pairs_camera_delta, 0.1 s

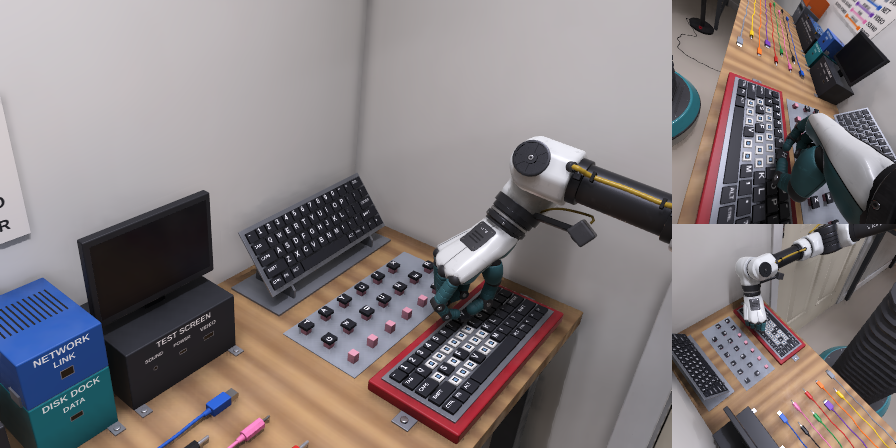R 172 129 851, -5 87 50, -92 15 -35, 4, tips 17 32 107, 18 59 108, 6 44 66, -10 42 59, -21 40 54. Base. Camera 1360, 5 -87 -49

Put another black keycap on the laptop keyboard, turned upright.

position x=+7 y=+8 z=-12 rotation rx=+0.0 ry=-8.5 rz=-4.6 grip=-4 thumb thumb_x=+0 thumb_y=+2 thumb_z=-1 index index_x=+0 index_y=-3 index_z=-2 middle middle_x=+0 middle_y=+0 middle_z=+0 ring ring_x=+0 ring_y=+0 ring_z=+0 little little_x=+0 little_y=+0 little_z=+0 | base forward=+0 left=+0 turn_left=+0.0
